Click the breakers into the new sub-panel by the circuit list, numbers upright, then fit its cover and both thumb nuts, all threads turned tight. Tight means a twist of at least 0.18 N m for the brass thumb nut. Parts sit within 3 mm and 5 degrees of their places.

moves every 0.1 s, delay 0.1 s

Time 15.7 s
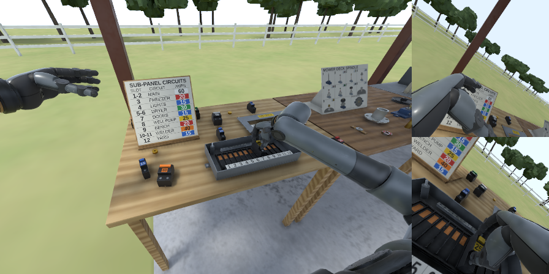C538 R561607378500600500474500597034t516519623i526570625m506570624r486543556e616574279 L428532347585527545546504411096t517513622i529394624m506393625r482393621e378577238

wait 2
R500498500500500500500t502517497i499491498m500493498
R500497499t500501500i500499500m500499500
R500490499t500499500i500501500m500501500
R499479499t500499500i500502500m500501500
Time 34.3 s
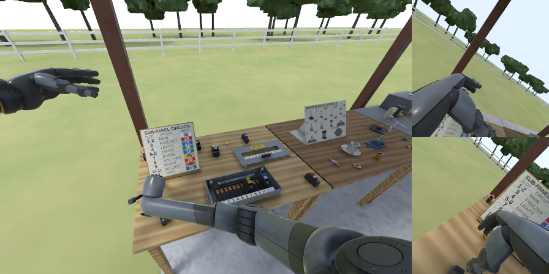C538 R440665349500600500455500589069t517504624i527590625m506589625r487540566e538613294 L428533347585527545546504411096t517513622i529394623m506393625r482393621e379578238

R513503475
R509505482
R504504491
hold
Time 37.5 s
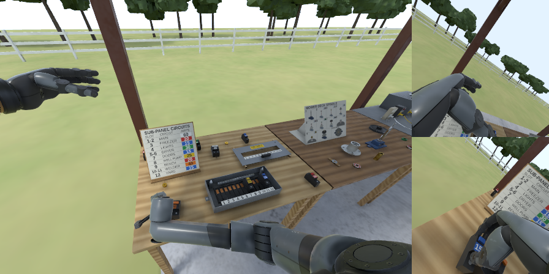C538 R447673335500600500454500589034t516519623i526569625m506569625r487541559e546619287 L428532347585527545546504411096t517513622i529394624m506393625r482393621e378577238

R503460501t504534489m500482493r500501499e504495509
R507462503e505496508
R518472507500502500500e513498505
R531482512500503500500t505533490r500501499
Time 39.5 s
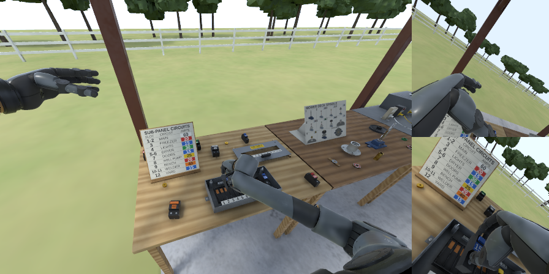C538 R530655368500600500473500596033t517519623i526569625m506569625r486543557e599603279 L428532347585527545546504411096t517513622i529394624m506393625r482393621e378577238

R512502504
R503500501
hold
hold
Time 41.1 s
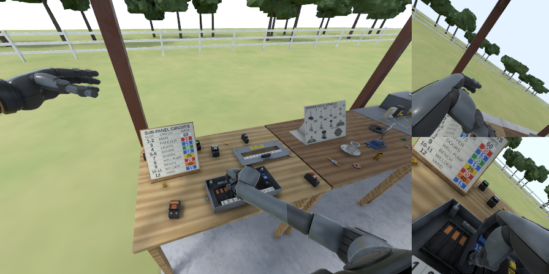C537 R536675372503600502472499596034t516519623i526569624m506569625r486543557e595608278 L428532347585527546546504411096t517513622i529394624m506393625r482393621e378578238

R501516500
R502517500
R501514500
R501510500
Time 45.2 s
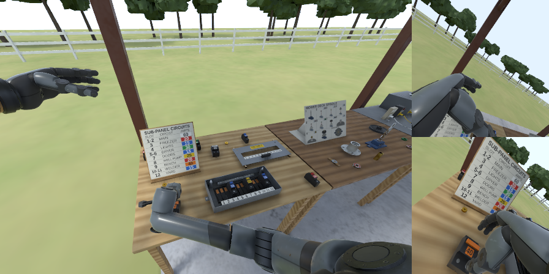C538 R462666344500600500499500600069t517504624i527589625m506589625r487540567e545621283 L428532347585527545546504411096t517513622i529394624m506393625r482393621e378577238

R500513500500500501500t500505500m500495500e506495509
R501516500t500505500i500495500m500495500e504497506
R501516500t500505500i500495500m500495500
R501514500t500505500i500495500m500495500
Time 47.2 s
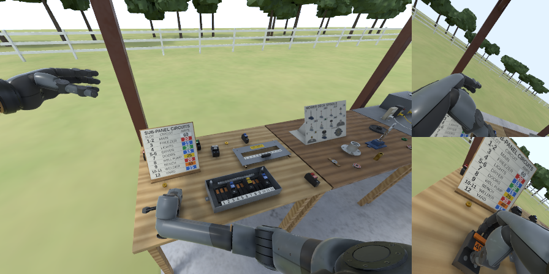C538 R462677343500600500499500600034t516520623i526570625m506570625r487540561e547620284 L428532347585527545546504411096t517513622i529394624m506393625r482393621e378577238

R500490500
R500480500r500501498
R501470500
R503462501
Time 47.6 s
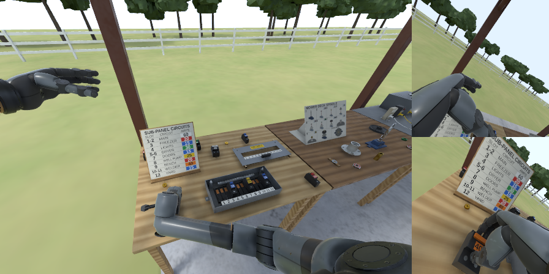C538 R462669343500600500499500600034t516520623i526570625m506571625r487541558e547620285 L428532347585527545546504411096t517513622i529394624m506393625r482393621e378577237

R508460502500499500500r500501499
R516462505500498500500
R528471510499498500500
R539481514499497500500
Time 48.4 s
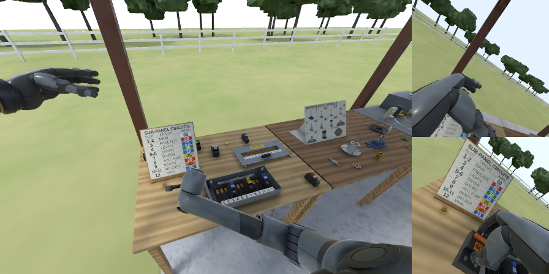C538 R487652352499600500492500600034t516520623i526570625m506571625r487542557e566619284 L428532347585527545546504411096t517513622i529394624m506393625r482393621e378577237

R549499517500496500500e540489493
R549500516500496500500e539486493
R551499517500497500500
R551499517500497500500
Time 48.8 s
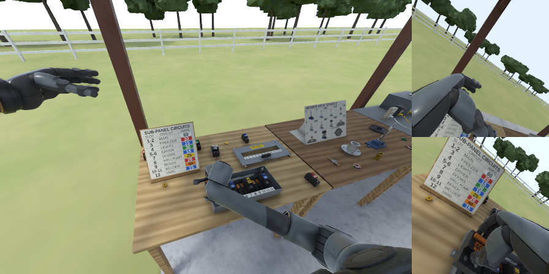C538 R512652360499600500485500599034t516520623i526570625m506571625r487542557e587613280 L428532347585527545546504411096t517513622i529394624m506393625r482393621e378577237

R550499517500496500500
R550499516500496500500
R550499516501496500500e528478493
R550500517501496499500
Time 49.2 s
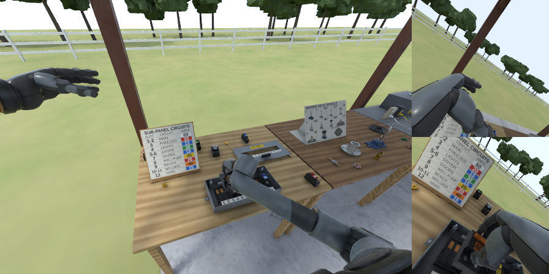C538 R531652366499600499480500598034t516520623i526570625m506571625r487542557e597607277 L428532347585527545546504411096t517513622i529394624m506393625r482393621e378577237

R550500517500497499500
R550501517500497500500
R550503517
R549505517500498500500
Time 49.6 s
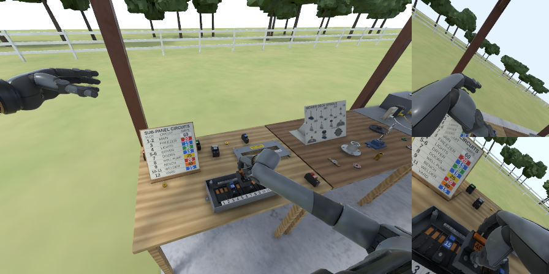C538 R555653375500600500475500597034t516520623i526570625m506571625r487542557e608596274 L428533347585527545546504411096t517513622i529394624m506393625r482393621e378578237

R547506516
R544507515
R534506511
R523504507
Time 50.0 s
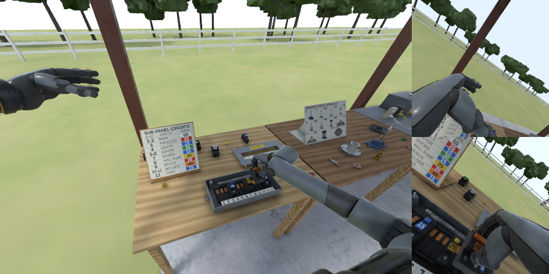C538 R573656380500600500474500596034t516520623i526570625m506571625r487542557e611592274 L428533347585527545546504411096t517513622i529394624m506393625r482393621e378578237

R511501504
R503500501
hold
hold
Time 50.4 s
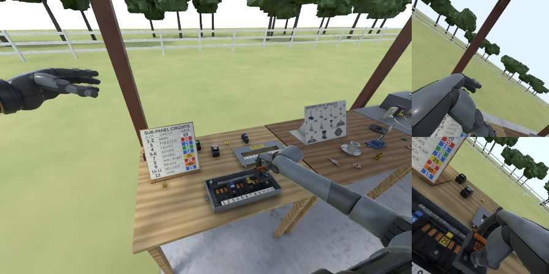C538 R577657382500600500474500596034t516520623i526570625m506571625r487542557e611590275 L428533347585527545546504411096t517513622i529394624m506393625r482393621e378578237

R500499499500499500500
hold
R499502500
R497509500501500500500
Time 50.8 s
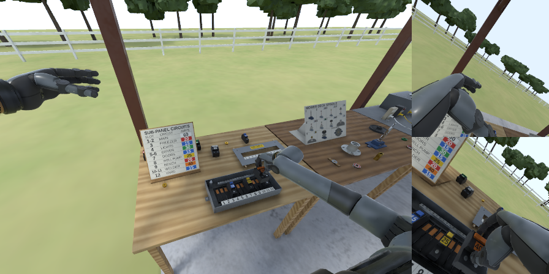C538 R577658382500600500473500596034t516520623i526570625m506571625r487542557e611590275 L428533347585527545546504411096t517513622i529394624m506393625r482393621e378578237

R497517499
R499523499
R500525500
R500525500
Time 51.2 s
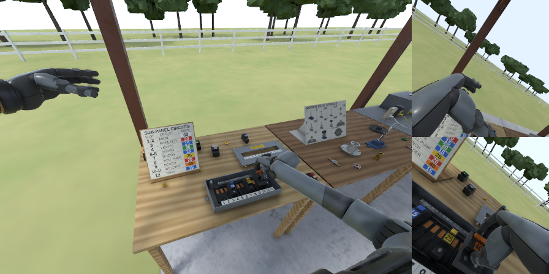C538 R576667382500600500473500596034t516520623i526570625m506571625r487542557e608595275 L428533347585527545546504411096t517513622i529394624m506393625r482393621e378577237

R501521500
R501516500
R500511500
R500508500
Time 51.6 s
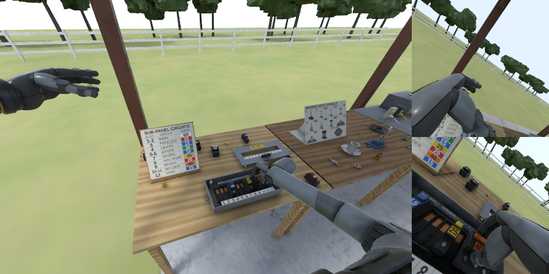C538 R576675382500600500473499596034t516520623i526570625m506571625r487542557e605599276 L428533347585527545546504411096t517513622i529394624m506393625r482393621e378577237

R500508499
R500511499
R500514500
R501516500
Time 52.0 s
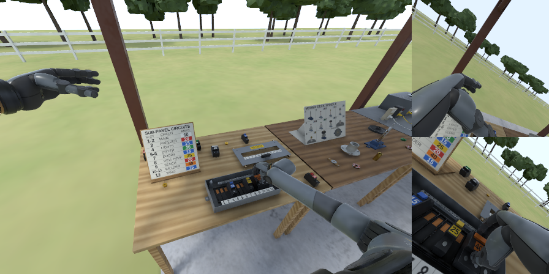C537 R577676383500600501473499596034t516520623i526570625m506570625r487542557e605599278 L428532347585527546546504411096t517513622i529394624m506393625r482393621e379578239

hold
R501511499
R501507499
R501502499
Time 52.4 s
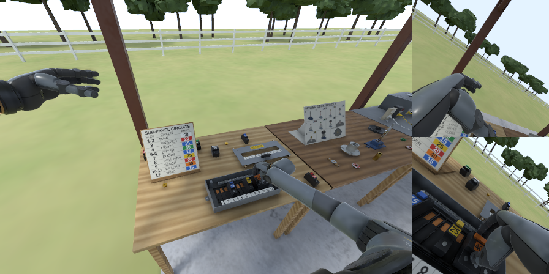C537 R576676383500600501473499596034t516519623i526570625m506570625r487542557e605599278 L428533347585527546546504411096t517513622i529394624m506393625r482393621e379578238

R501499499
R500497499
R500496499
hold
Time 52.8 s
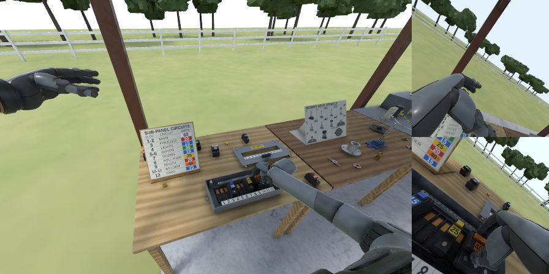C538 R576675381500600500473500596034t516520623i526570625m506570625r487542557e605599276 L428533347585527545546504411096t517513622i529394624m506393625r482393621e378577237

hold
R499498500t503525494i499488497m500488496r500501499
R499498500500499500500t501509499i500496499m500496499r500500499
R499491499t500499500i500501500m500501500r500499500
R499483499t500499500i500501500m500501500r500499501e509489500
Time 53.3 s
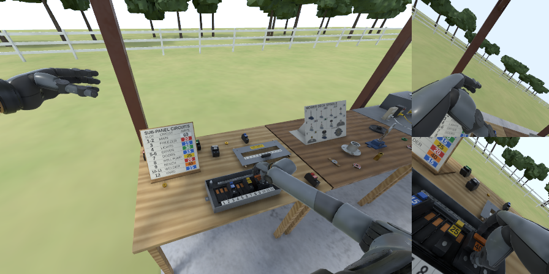C538 R576674382500600500472500596036t516518624i526571625m506571625r487542557e605598276 L428532347585527545546504411096t517513622i529394624m506393625r482393621e378577237

R499473499t500498500i500501500m500501500
R500471498t500497500i500505500m500505500r500500502
R500474499t500493500i501510500m500510500r500499505
R500481500t501489500i501514500m500514500r500498506
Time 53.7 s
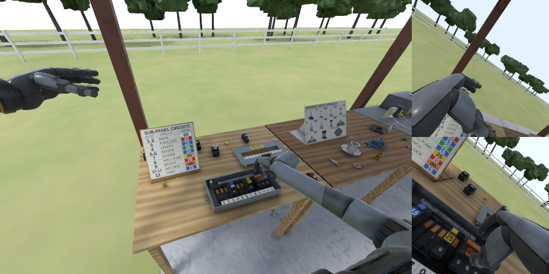C537 R576664382500600501472499596041t516516624i526574625m506574625r487542558e609593276 L428532347585527545546504411096t517513622i529394624m506393625r482393621e378577238

R501490500t501488500i501514500m500514500r500499506
Rt500492500i501509500m500509499r500500504
R500500500t500496500r500500503
Rr500500502
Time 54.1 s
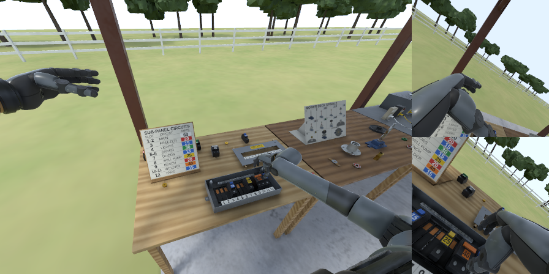C538 R576660382500600500472499596069t517504624i527589625m506589624r487540566e611591276 L428532347585527545546504411096t517513622i529394624m506393625r482393621e378577238

B500500499
B500500493
B499500480
R501501499 B499500464
R503501499 L503500501 B499500449
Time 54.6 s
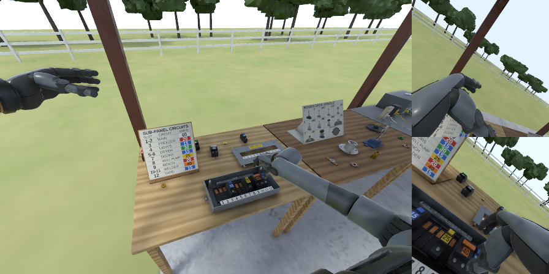C538 R576660382500600500472500596069t517504624i527589625m506590624r487540567e611591276 L428532347585527545546504411096t517513622i529394624m506393625r482393621e379577238

B499500439
L504499501 B498500432
R501500499 B498500428
R501499499 B498500426
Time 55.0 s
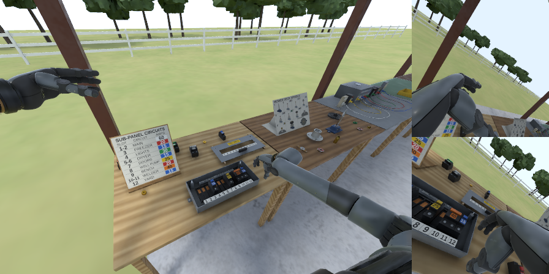C538 R576660382500600500472500596069t517504624i527589625m506590624r487540567e611591275 L428532347585527545546504411096t517513622i529394623m506393625r482393621e378577238

B498500427
B498500431
B498500438
R499500500 B498500447
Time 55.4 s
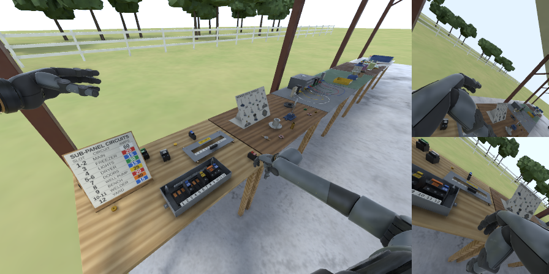C538 R577660382499600500472500596069t517504624i527589625m506590624r487540567e611590275 L429532347585527545546504411096t517513622i529394623m506393625r482393621e378577238

B499500460
L498500498 B499500474
R497499500 B500500488
L496500499 B506500494
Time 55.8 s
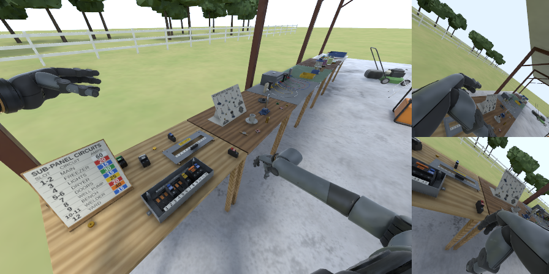C538 R576660382499600500472499596069t517504624i527589625m506590624r487540567e610590275 L429532347585527545546504411096t517513622i529394623m506393625r482393621e378577238

B518500488
B532499476
R500504505 B544498465
L502504511 B553498461
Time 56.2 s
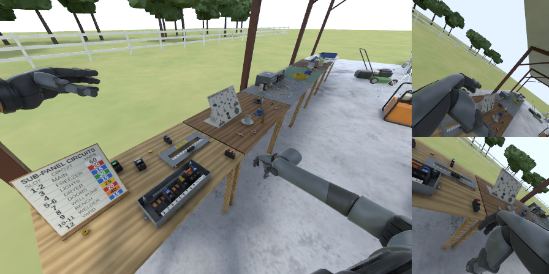C537 R576659383500600501472499596069t517504624i527589625m506590624r487540567e611591279 L428532347585527546546505411096t517513622i529394624m506393625r482393621e378578245

B556498460
R501501501 B554498462
B547498465
B536499474
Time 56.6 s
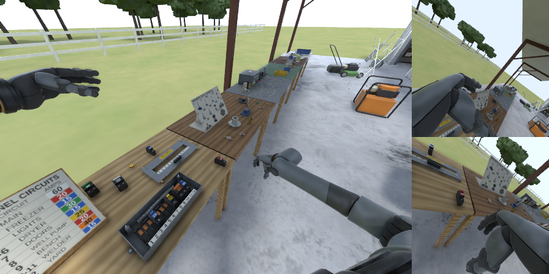C538 R577660381500600500472500596069t517504624i527589625m506590624r487540567e611590275 L428533347585527545546504411096t517513622i529394623m506393625r482393621e378577240

R501497496 B523499484
R500497497 L500498494 B509500496
B502500507
B503500519
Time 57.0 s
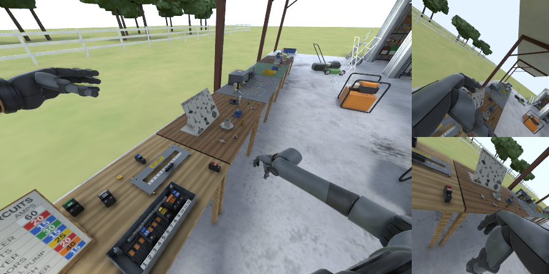C538 R576660381499600500472500596069t517504624i527589625m506590624r487540567e610590275 L428533347585527545546504411096t517513622i529394623m506393625r482393621e378577236

L499498496 B507500531
R497501502 L497501502 B510500543
B513500554
R497501503 L497502503 B515501563
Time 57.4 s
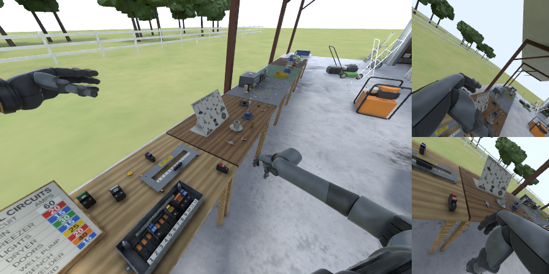C537 R576660382499600501472499596069t517504624i527589625m506590624r487540567e609591279 L428532347585527546546504411096t517513622i529394623m506393625r482393621e377577236

B516501570
B517501576
R499499498 B518501578
R499500500500499500500 B519501581
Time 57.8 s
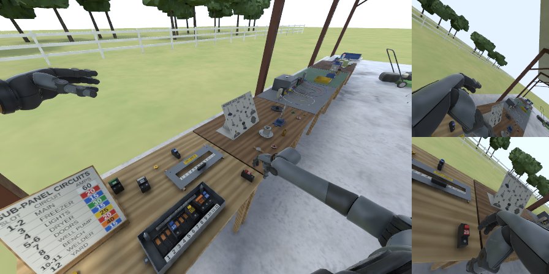C537 R576660382499600500472500596069t517504624i527589625m506590624r487540567e608591280 L428532347585527545546504411096t517513622i529394623m506393625r482393621e377577235

B519501580
L500500501 B518501577
B516501571
B515501564
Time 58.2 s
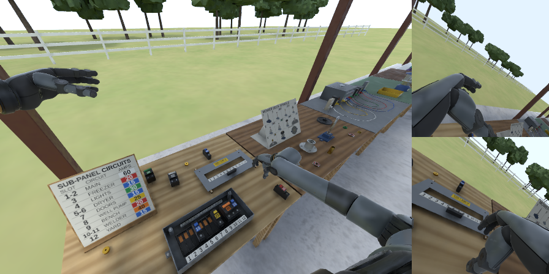C538 R575660382499600500471500596069t517504624i527589625m506590624r487540567e611591275 L428533347585527545546504411096t517513622i529394623m506393625r482393621e378577237

B513501556
R502499499 B511501546
L502500500 B508501533
L503500501 B505500520
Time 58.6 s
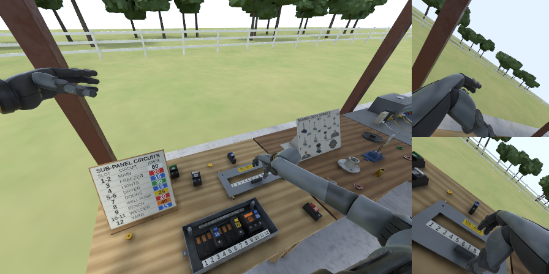C538 R576660382500600500471500596069t517504624i527589625m506590624r487540567e611591276 L428532347585527545546504411096t517513622i529394623m506393625r482393621e379577237

R502500499500501500500 B502500508
R503500498 L503499499
hold
hold
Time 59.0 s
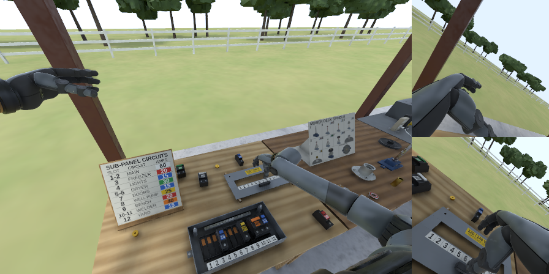C538 R576660382500600500472500596069t517504624i527589625m506590624r487540567e611591276 L428532347585527545546504411096t517513622i529394623m506393625r482393621e378577237

hold
R499500500
hold
hold
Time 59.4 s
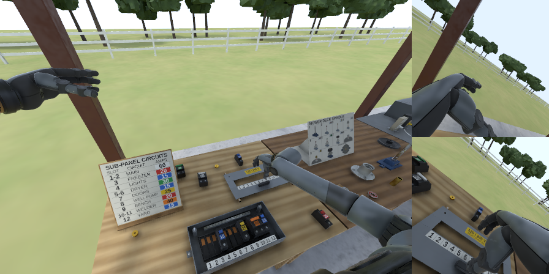C538 R576660382500600500472500596069t517504624i527589625m506590624r487540567e611591276 L428532347585527545546504411096t517513622i529394623m506393625r482393621e378577237

hold
R492498500503500500500
R482497500507501500500
R470496500512502500500
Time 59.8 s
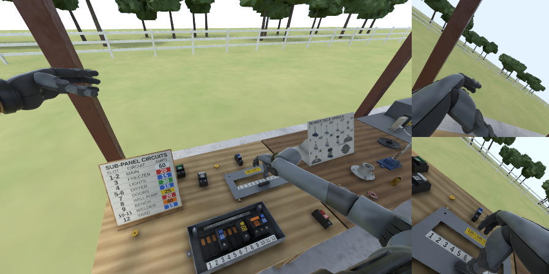C538 R575659382500600502472498596069t517504624i527589625m506590624r487540567e610591275 L428532347585527545546504411096t517513622i529394623m506393625r482393621e378577238

R461494500516502500500
R455492500516502501500
R452493501515502502500
R450496502512502502500
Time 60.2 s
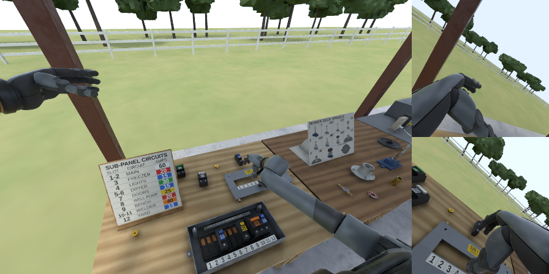C538 R557656383499597524475476594069t517504624i527589625m506590624r487540567e600609267 L428532347585527545546504411096t517513622i529394623m506393625r482393621e378577238

R449498503508502503500
R448499504503502503500
R450501504498502503500
R455502504494501502500
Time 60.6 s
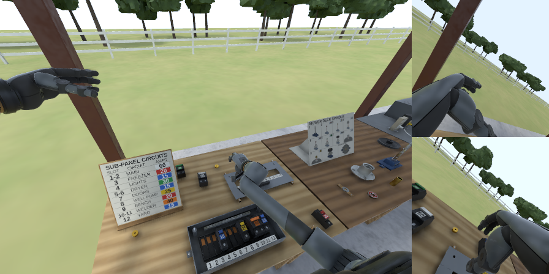C538 R535656385496594533479467592069t517504624i527589625m506590624r487540567e584619269 L428532347585527545546504411096t517513622i529394623m506393625r482393621e378577238

R461502504492501501500
R470502503492501500500
R478503502493501500500
R475505503492501500500
